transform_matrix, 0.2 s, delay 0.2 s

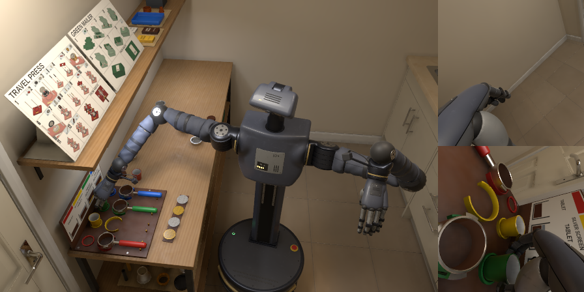R 310 -776 60, -1 -47 -88, 100 -1 0, 43, tips 16 17 124, 24 75 125, 7 75 125, -10 42 56, -22 41 51. L 420 351 485, 0 0 -100, -100 0 0, 96, tips 15 12 123, 21 -106 124, 4 -106 125, -13 -107 122, -28 -104 102. Base. Camera 1251 115 1440, -72 -22 -66, -28 96 -1
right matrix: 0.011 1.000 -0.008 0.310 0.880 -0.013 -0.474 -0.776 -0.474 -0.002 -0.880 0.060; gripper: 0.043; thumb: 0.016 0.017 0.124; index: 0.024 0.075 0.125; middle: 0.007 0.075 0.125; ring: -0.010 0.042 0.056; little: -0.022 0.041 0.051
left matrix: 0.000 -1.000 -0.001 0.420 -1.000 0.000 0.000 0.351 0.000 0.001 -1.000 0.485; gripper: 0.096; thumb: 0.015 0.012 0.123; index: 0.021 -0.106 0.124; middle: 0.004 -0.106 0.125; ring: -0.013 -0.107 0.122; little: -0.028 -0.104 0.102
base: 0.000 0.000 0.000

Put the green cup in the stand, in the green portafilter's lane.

right matrix: 0.011 1.000 -0.008 0.309 0.881 -0.014 -0.474 -0.776 -0.474 -0.001 -0.881 0.057; gripper: 0.028; thumb: 0.016 0.030 0.122; index: 0.023 0.069 0.124; middle: 0.006 0.069 0.123; little: -0.021 0.041 0.052
